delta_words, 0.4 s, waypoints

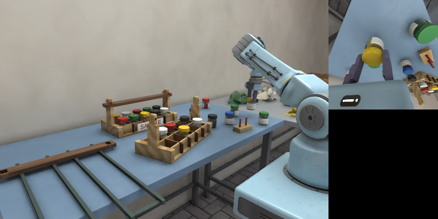R 473 278 1224, -1 100 0, 15 0 -99, 44. Base. Camera 383, 0 26 97, 100 0 0

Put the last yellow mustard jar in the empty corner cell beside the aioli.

R left 103 up 38 near 123 ccw 27 close 9
